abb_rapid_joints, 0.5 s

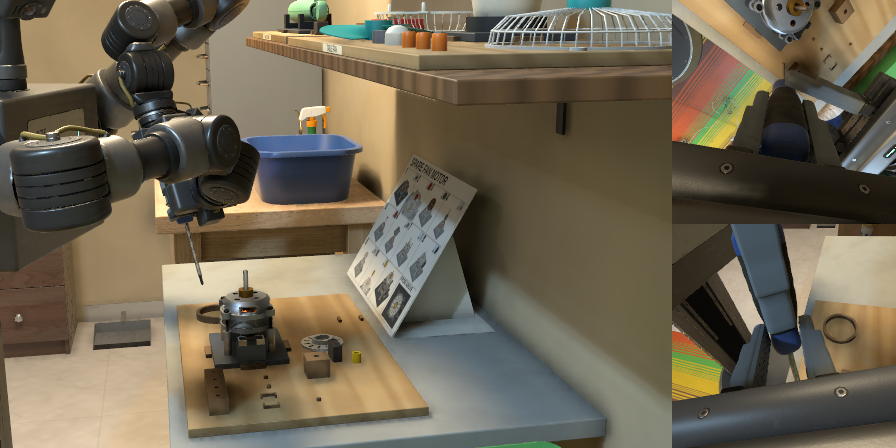R joints 94 43 -88 114 -41 52 -123, 376 -83 256, -56 70 -44, 76 65 7, 28. L joints 130 -2 -87 123 -67 10 93, 363 -72 279, 30 -25 -92, 70 -59 39, 29. Torso joints 684. Base. Camera 822 -1457 558, -14 96 -22, 99 14 -1
T_ROB_R: MoveAbsJ [94.1,43.0,-87.5,114.4,-41.0,52.5,-122.9], vmax, fine, tool0;
T_ROB_R: g_MoveTo 27.7;
T_ROB_L: MoveAbsJ [130.1,-2.2,-87.5,123.1,-67.2,10.0,92.7], vmax, fine, tool0;
T_ROB_L: g_MoveTo 28.8;
Set_torso [683.6];
Set_base [0.0,0.0,0.0];

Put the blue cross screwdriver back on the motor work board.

T_ROB_R: MoveAbsJ [94.0,43.1,-87.4,114.7,-40.9,52.3,-122.7], vmax, fine, tool0;
T_ROB_R: g_MoveTo 0.0;
T_ROB_L: MoveAbsJ [130.0,-2.0,-87.5,123.0,-67.2,10.0,92.3], vmax, fine, tool0;
T_ROB_L: g_MoveTo 54.8;
Set_base [0.1,0.0,0.0];
